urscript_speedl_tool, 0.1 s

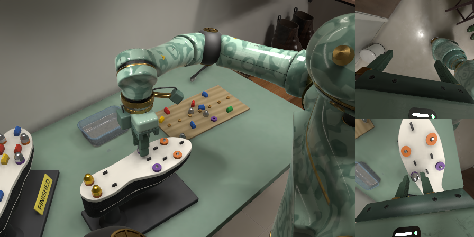R -74 603 595, 0 100 -1, 45 -1 -89, 30. L 42 487 -127, 0 100 0, 23 0 97, 110. Base. Camera 787, 1 66 75, 100 -2 0

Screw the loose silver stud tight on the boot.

speedl(in_tool([0.001, 0.004, -0.002, -0.01, 0.01, -1.00]), a=5) # right
rq_move(186) # right
speedl(in_tool([0.000, 0.000, 0.000, 0.00, 0.00, 0.00]), a=5) # left
rq_move(0) # left
set_base([0.000, 0.000, 0.00])
